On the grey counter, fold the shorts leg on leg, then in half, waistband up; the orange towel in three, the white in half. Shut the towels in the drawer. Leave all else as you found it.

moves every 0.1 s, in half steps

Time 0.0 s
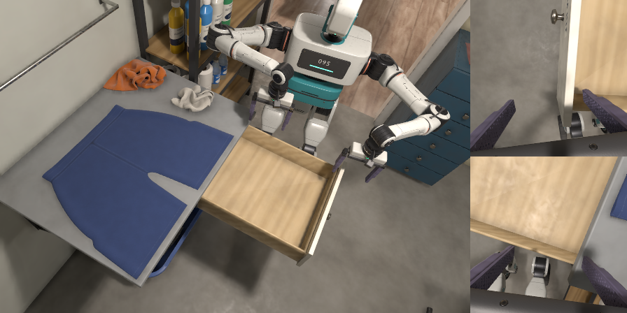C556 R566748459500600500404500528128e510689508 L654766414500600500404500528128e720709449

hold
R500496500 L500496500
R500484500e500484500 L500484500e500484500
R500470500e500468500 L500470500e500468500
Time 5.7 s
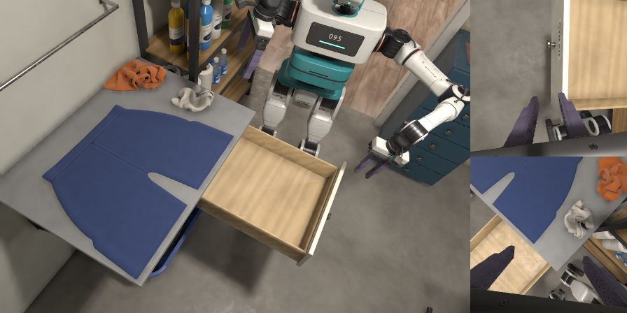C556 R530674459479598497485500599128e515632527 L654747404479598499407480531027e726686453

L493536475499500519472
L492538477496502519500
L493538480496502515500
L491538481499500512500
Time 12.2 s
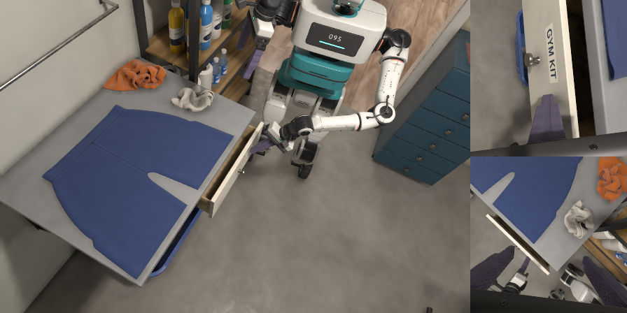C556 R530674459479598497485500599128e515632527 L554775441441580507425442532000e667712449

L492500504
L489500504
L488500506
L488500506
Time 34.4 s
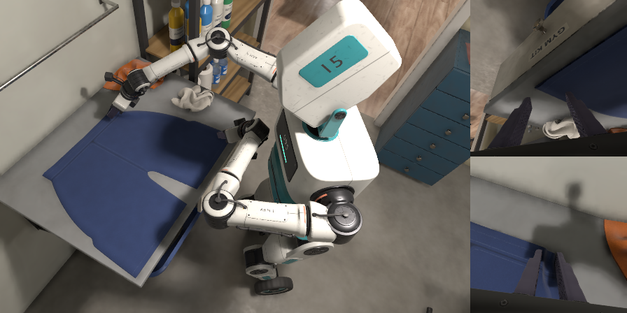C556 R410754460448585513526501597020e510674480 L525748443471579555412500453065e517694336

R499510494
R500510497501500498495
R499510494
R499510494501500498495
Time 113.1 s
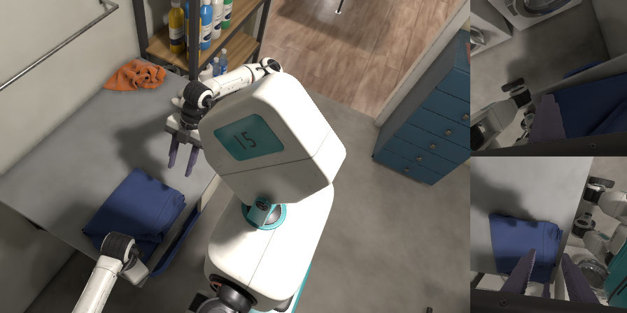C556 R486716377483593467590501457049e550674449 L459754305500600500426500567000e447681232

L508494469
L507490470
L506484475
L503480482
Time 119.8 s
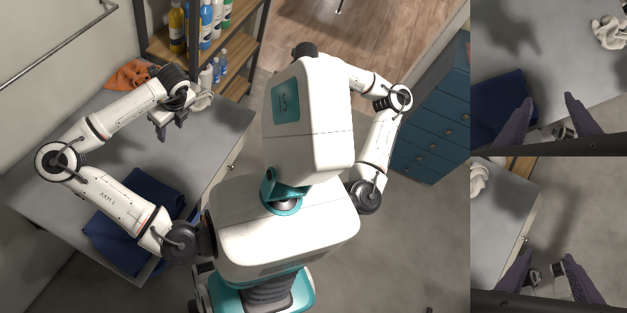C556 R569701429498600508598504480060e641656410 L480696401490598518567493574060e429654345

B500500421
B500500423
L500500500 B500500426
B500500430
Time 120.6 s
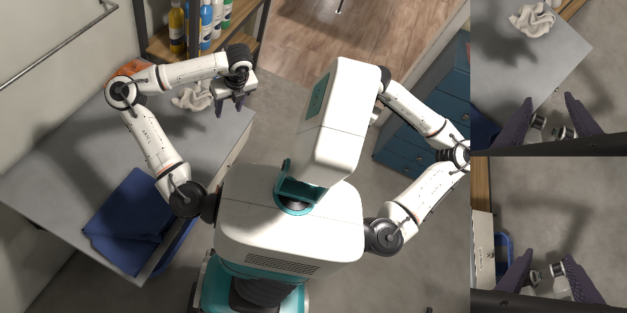C556 R616701412501600509580504440060e673656364 L523696424499598521592493539060e454654396

B500500454
L498500499 B500500460
B500500467
B500500474
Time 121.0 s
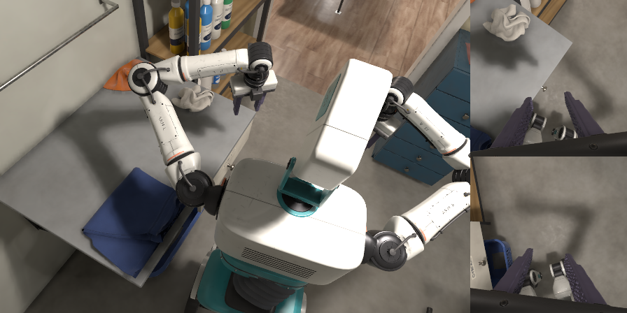C556 R627701404502600508572504431060e678656349 L537696427502598521596493527060e465654408

B500500481
R497500500 B500500488
L497500500 B501500495
R499500502 B506500499
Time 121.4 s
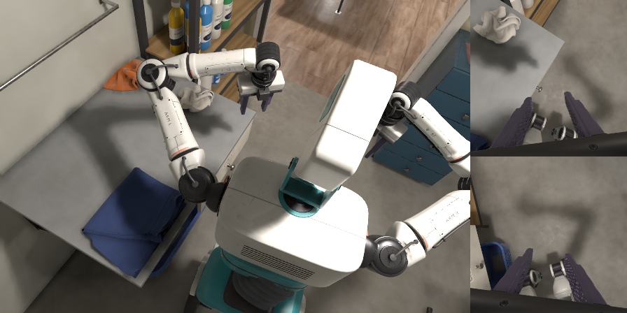C556 R631701401503600508569504428060e679656344 L542696428503598521597493523060e469654411

B518500500
B532500500
B544500500
B552500500
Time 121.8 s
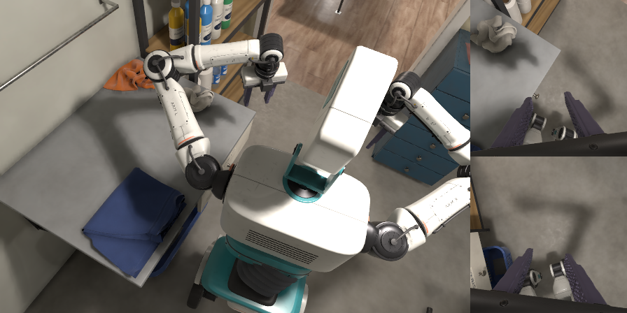C556 R635701413503600509569504428060e683656356 L546696440503598521597492523060e472654423

B558500500
B560500500
B559500500
B555501500
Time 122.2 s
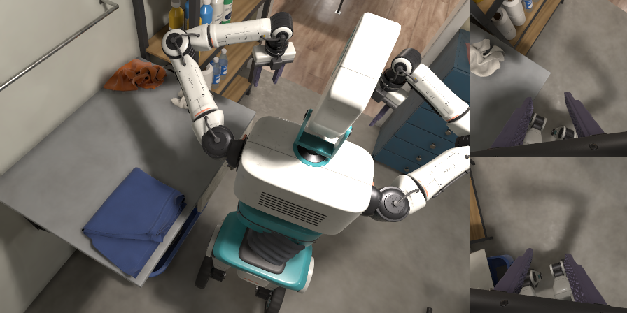C556 R644701438503600508569504428060e692656381 L554696465503598521597493523060e481654448

B548501501
B537500501
B525499500
B512500500
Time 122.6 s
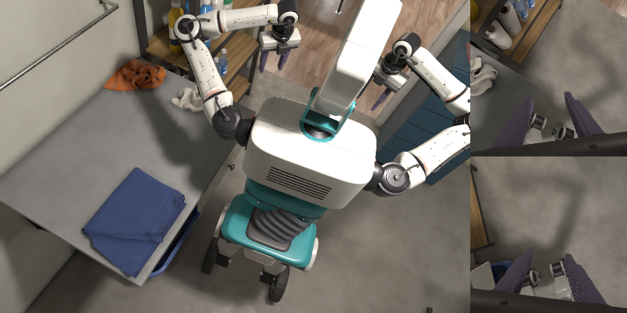C556 R649702455503600508569504428060e698656398 L560696482503598520597493523060e487654464

B503500503
B500500512
B502500523
R499500502 B504500534
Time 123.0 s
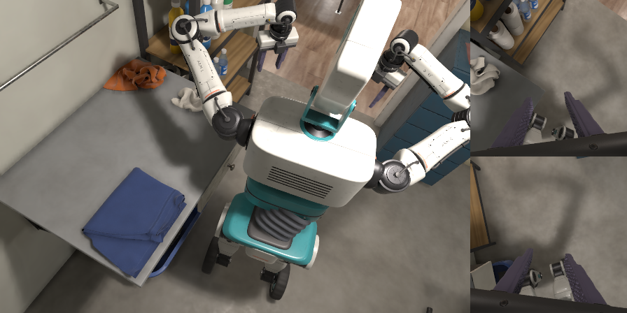C556 R646701458503600508572504430060e697656403 L556696482502598521596493527060e484654462

R498500503 B506500543
L497500500 B508500552
B509501560
B509501566
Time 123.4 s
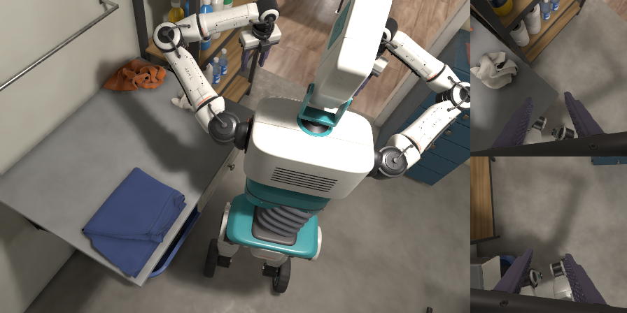C556 R632701472501600509582504443060e691656425 L539696481499598521591493541060e471654450

L498500499 B509501571
R498500499 L500500497500498500500 B509500575
B510500577
B510501577
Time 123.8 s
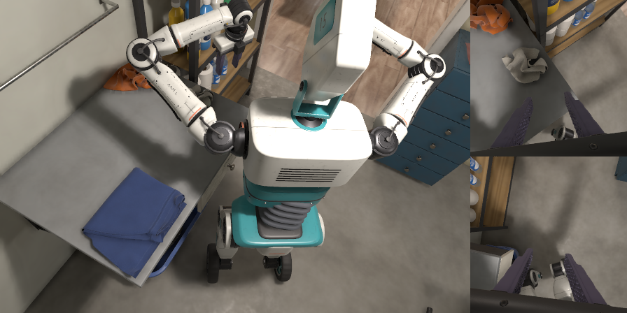C556 R608701486499600509593504463060e676656455 L516696474494598520578492562060e456654428

B510501575
B509501572
B508501568
B508500563
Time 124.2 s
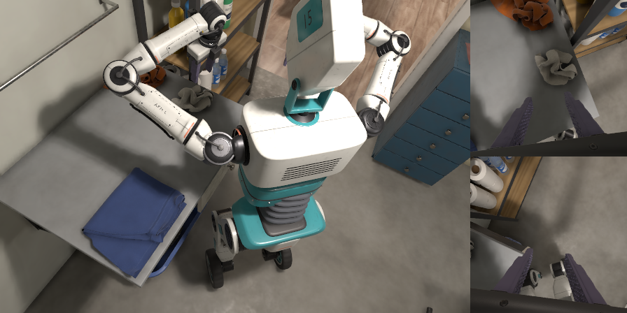C556 R582701495498600508599504485060e654656480 L494696462490598518563492578060e446654404

B507500556
R502500501 B506500547
B505500538
B504500528
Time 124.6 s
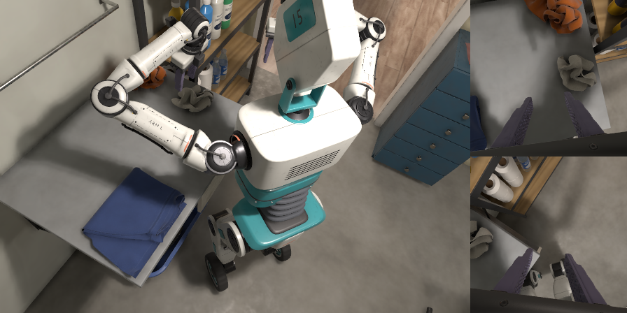C556 R563701497496600508600504500060e638656493 L482696452487598516550492586060e444654387

R502500501 L500500503 B502500517
R503500500 L500500503500502500500 B501500507
R503500500
hold
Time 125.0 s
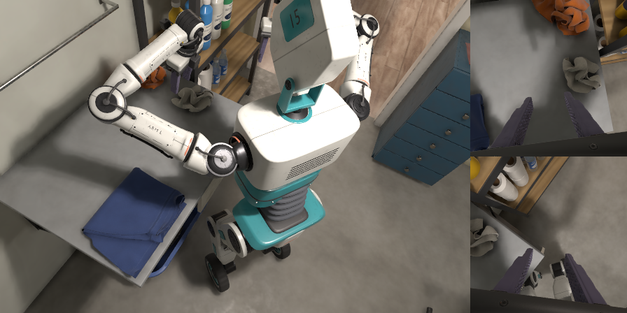C556 R560701498496600508600504503060e634656496 L480696450487598516548492587060e443654384

L500500500
hold
hold
L488504509502500501500
L474510518502502504500
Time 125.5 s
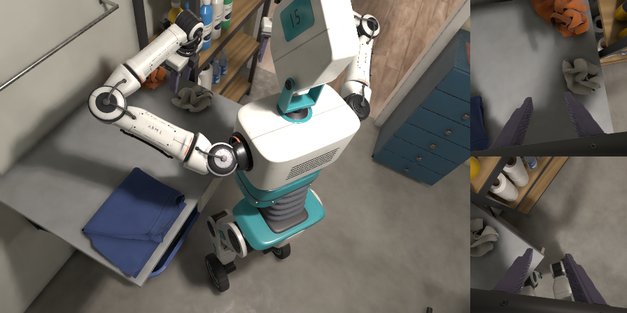C556 R560701498496600508600504503060e634656496 L478697451486598517548492587060e443654384

L460516527501504506500
L448518536502504507500
L444520538504504508500
L444520538504504508500
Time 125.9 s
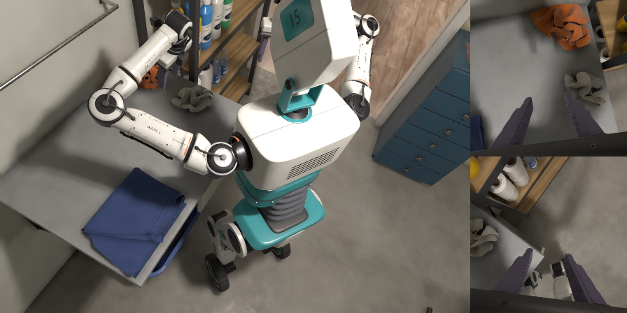C556 R560701498496600508600504503060e634656496 L467701459482597519552493585060e442658385

L444518538504504508500
L444520538504504508500
L446520540505504506500
L446520540504504508500
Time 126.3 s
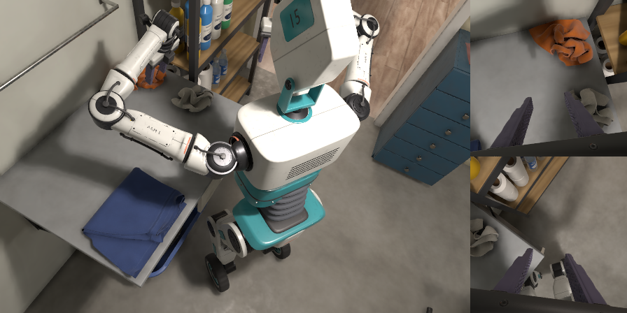C556 R560701498496600508600504503060e634656496 L454705467478595522555494584060e441661386

L443518540504504508500e501504506
L446518540504504508500
L446518540504504508500
L446520540504506508500
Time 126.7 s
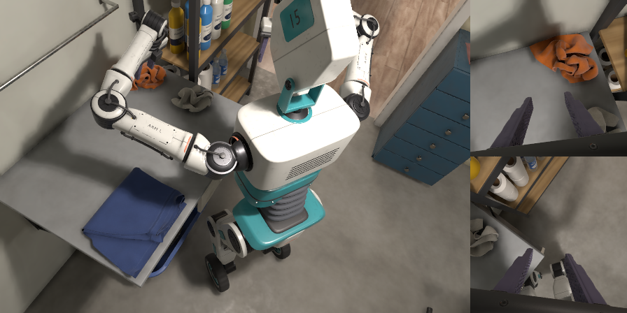C556 R560701498496600508600504503060e634656496 L441710476473593524558495582060e441663388

L444518538506506509500
L447518538504504508500
L457514531504502505500
L471510523504502505500
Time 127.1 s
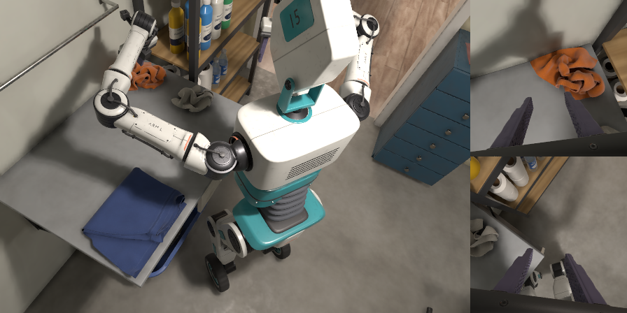C556 R560701498496600508600504503060e634656496 L431713483470591527560496580060e442665391

L484504511
hold
L500500500
hold
L499502502
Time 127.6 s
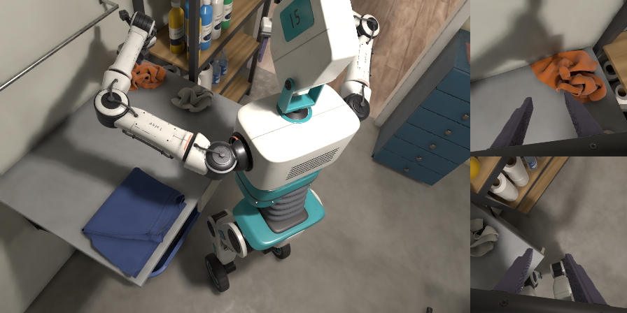C556 R560701498496600508600504503060e634656496 L430714484469591528561496579060e442666392

L492508504502500501500
L486516509502502504500
L477526515504502505500
L471534519505502506500
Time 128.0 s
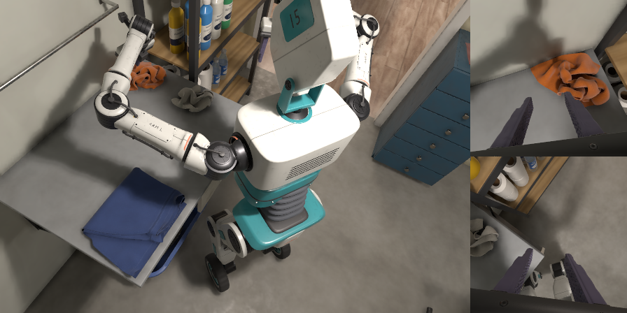C556 R560701498496600508600504503060e634656496 L427717486467589530561497579060e442668392

L466538519506504509500
L466538519506504509500
L467536521507502508500
L467536521507502508500
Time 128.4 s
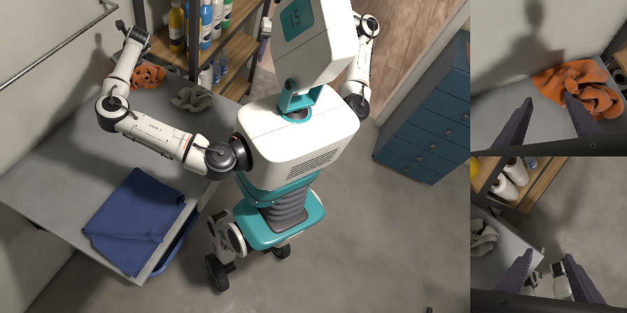C556 R560701498496600508600504503060e634656496 L419726490462586534563497577060e441672392

L467538521506504509500
L469538519506504509500
L469536519506502509500
L467536521506502509500
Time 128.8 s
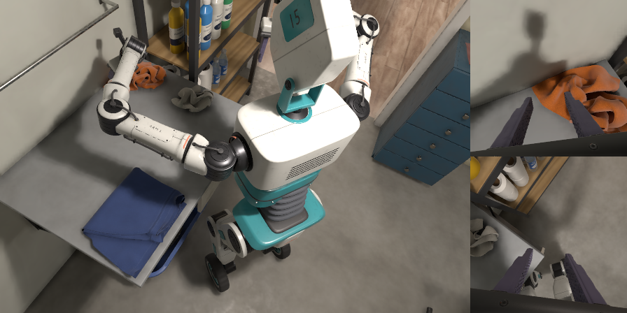C556 R560701498496600508600504503060e634656496 L412734495457582538565499576060e441677394

L466538519506502509500
L467536518507504508500
L477528515505504506500
L483518510504502505500
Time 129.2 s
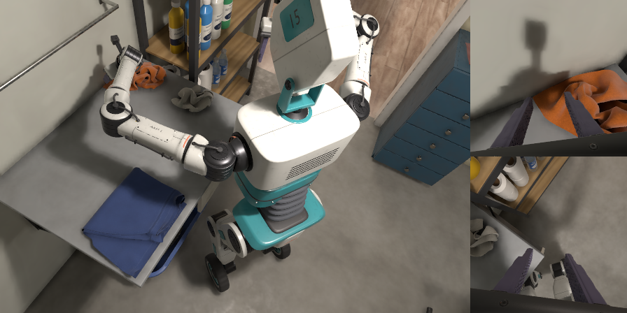C556 R560701498496600508600504503060e634656496 L405742498454578542567500574060e442681395

L491508506
L498504503502500501500
hold
hold
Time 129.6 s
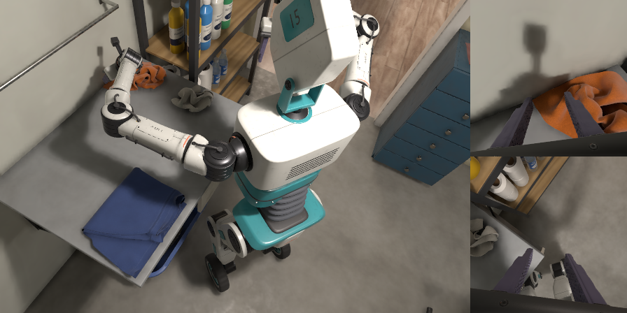C556 R560701498496600508600504503060e634656496 L404743499453577544567500574060e442682396

hold
L497502498
L495504496
L494508498501500498500
L496510499
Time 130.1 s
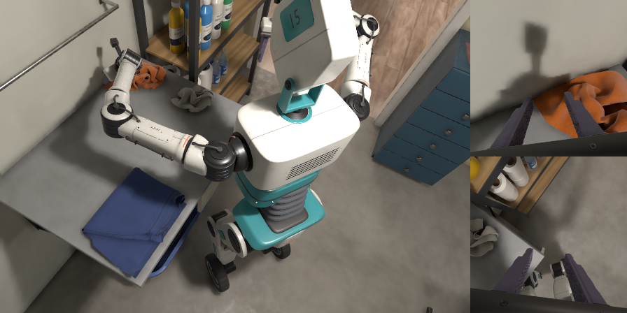C556 R560701498496600508600504503060e634656496 L403744499453577544567499574060e442682395

L496508499501500498500
L494508498501498498500
L494510498501498498500
L497510498503500500500
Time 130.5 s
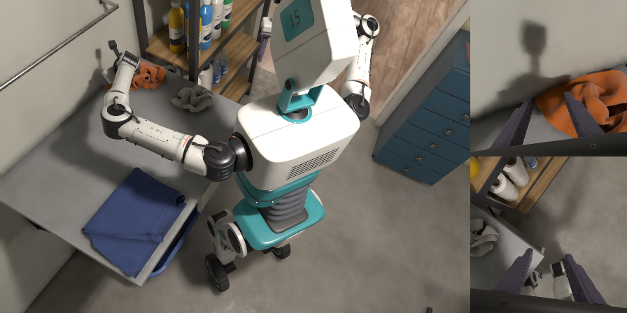C556 R560701498496600508600504503060e634656496 L402746499453577544567498575060e442683395

L498510499
L497510498501500498500
L496510499
L497510500502500497500
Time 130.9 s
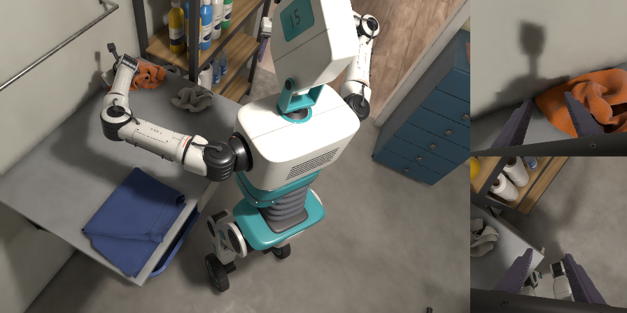C556 R560701498496600508600504503060e634656496 L401748498454577545567496574060e441684394

L500512500
L498512499
L500512500
L502512501
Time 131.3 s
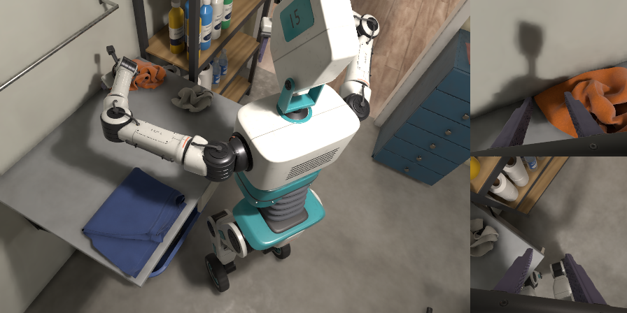C556 R560701498496600508600504503060e634656496 L401751498455577546567495574060e441686394

L500512500
L500510500
L500510500
L500512500
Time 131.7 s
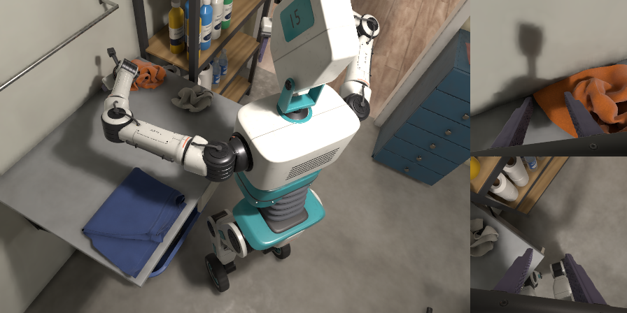C556 R560701498496600508600504503060e634656496 L401753498455577546567495574060e441687394

hold
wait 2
L500502500
L499504502
L498506503
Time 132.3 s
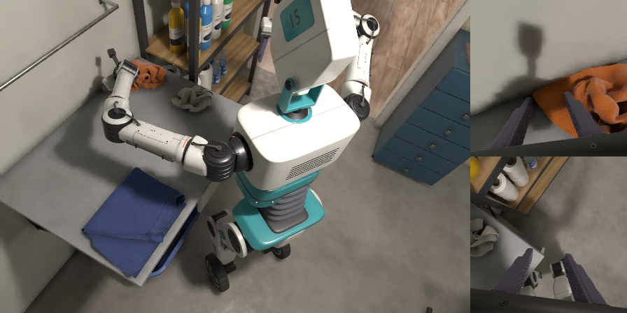C556 R560701498496600508600504503060e634656496 L401754498455577546567495574060e442687394

L496508502
L496508502500500500494
hold
hold
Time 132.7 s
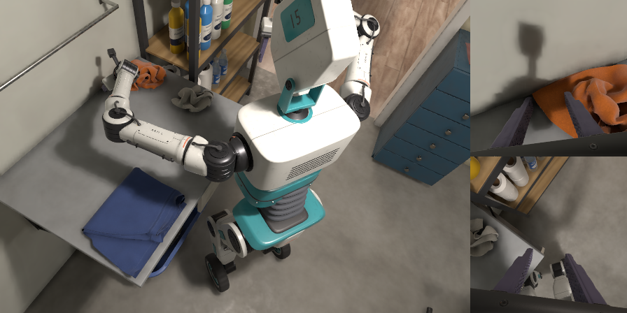C556 R560701498496600508600504503060e634656496 L401754499455576546567495575057e442687395

hold
L499508502
hold
L499508502500500500494
L500508503
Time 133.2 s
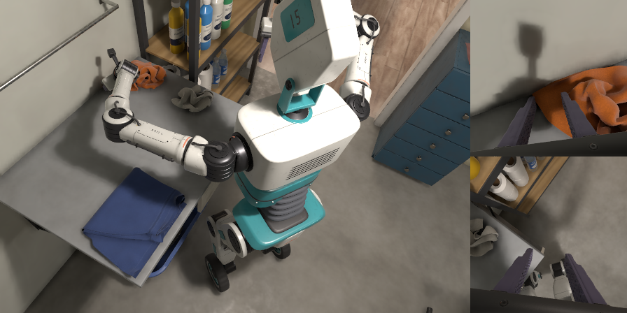C556 R560701498496600508600504503060e634656496 L401754499454576546566495575048e442687395

L502508504498500499492
L504508505
L502508504500500500494
L504508505
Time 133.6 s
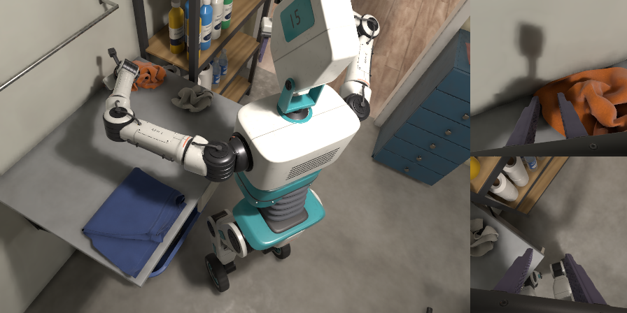C556 R560701498496600508600504503060e634656496 L401754500455576546566494575034e442687396

L503508502498500499494
L504510505
L502510504497500500495
L503510502
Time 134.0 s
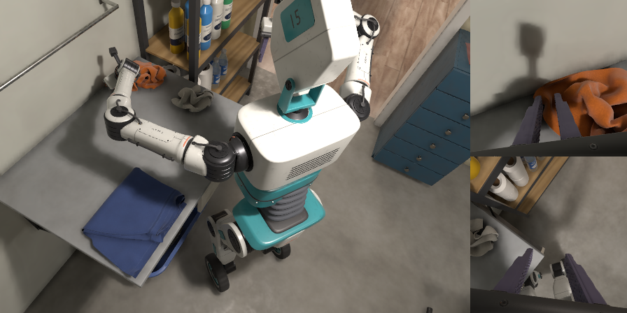C556 R560701498496600508600504503060e634656496 L402754501455576546566495574023e442687397

L503510502498500499493
L504512505
L503512502497500500495
L505512504
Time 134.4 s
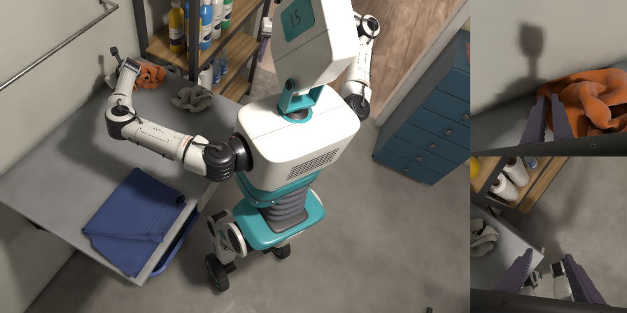C556 R560701498496600508600504503060e634656496 L402754502454576546567495574011e443687398

L503512502498500499496
L505512504
L503512502
L505512504
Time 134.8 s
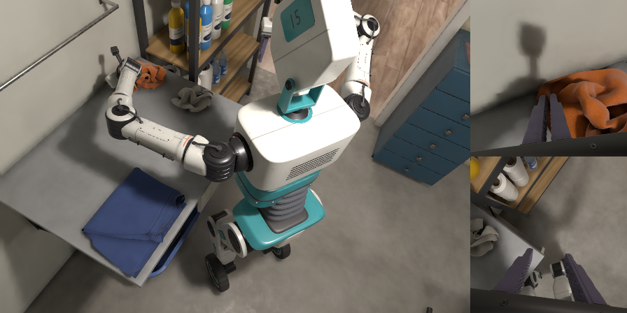C556 R560701497496600508600504503060e634656496 L403754502455576546566494575007e443687398

L505512504
hold
L504512501
hold
L503512502
L503514502
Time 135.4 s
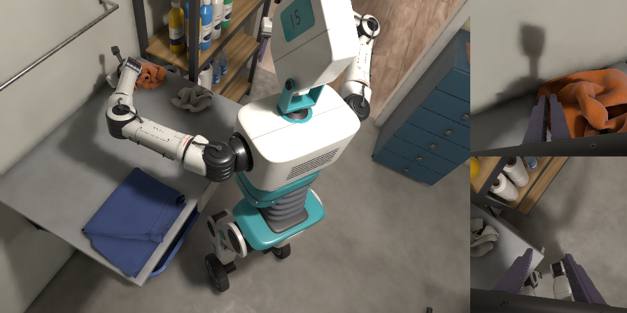C556 R560701498496600508600504503060e634656496 L403754503454576546566495575007e443687399

hold
hold
L502514501
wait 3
L502500494
L504496485
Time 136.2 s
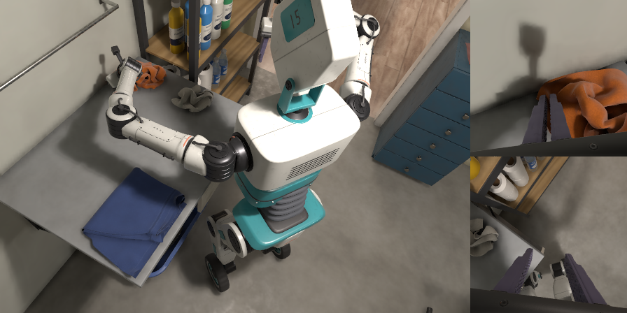C556 R560701498496600508600504503060e634656496 L403754502455576546567495574006e443687398

L503484472
L503470462
L503468460500502500500
L503474460498502499500
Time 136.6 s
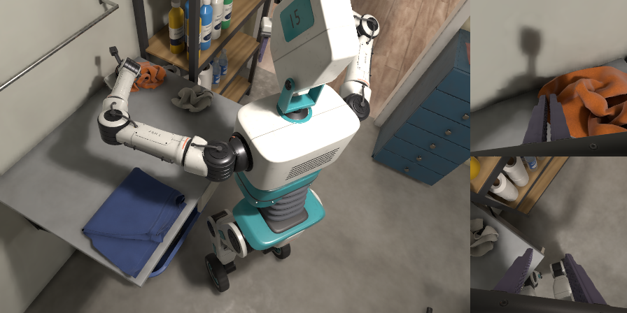C556 R560701498496600508600504503060e634656496 L404749495455576546567495574006e440684390

L499482457497500498500
L499486454495498496500
L498490452494498495500
L498492452494498495500
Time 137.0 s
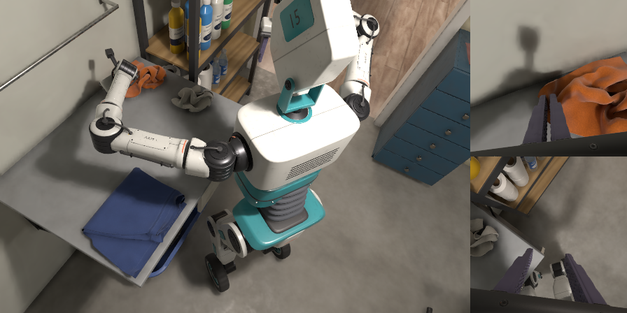C556 R560701498496600508600504503060e634656496 L404745485457579543566495575006e437682381

L498494449494498495500
L496494448494498495500
L496494448494498495500
L498494446494498495500
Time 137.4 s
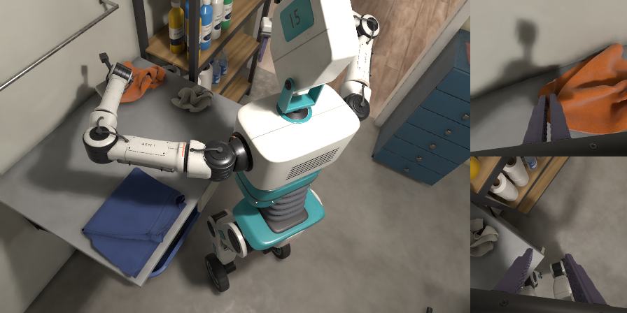C556 R560701498496600508600504503060e634656496 L404744473459582539565496576006e436681372

L499496447494498495500
L499498447494498495500
L500498450496498495500
L502500450496496495500
